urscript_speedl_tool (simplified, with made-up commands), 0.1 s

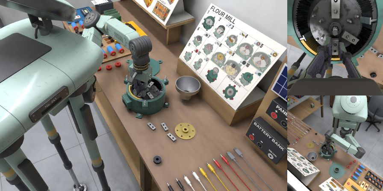R -14 753 761, 0 100 0, 85 0 -52, 16. Base. Camera 1651, 0 71 70, 100 0 0

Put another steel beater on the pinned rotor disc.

speedl(in_tool([0.000, 0.000, 0.021, 0.00, 0.00, 0.00]), a=5)
rq_move(255)
set_base([0.000, 0.000, 0.00])
